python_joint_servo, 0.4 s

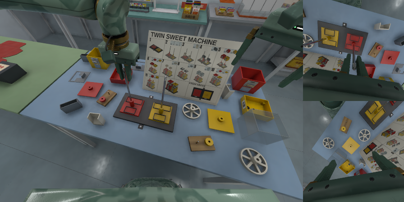R joints 130 62 -92 116 -116 132 -124, 420 -288 303, -1 1 -100, 75 67 0, 110. L joints 131 24 -114 99 -92 90 -156, 495 98 213, 0 0 -100, 27 96 0, 18. Torso joints 250. Base. Head 0 54. Camera 177 0 494, 59 0 -81, 0 -100 0
right.servo_j([2.266, 1.084, -1.608, 2.017, -2.017, 2.301, -2.161])
right.gripper.move(0.110)
left.servo_j([2.282, 0.416, -1.997, 1.728, -1.599, 1.578, -2.729])
left.gripper.move(0.018)
torso.move(0.250)
base.move(0.000, 0.000, 0.000)
head.move(0.001, 0.941)

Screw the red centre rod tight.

right.servo_j([2.265, 1.084, -1.608, 2.017, -2.017, 2.300, -2.161])
left.servo_j([2.283, 0.413, -2.002, 1.724, -1.590, 1.573, -1.879])
left.gripper.move(0.017)
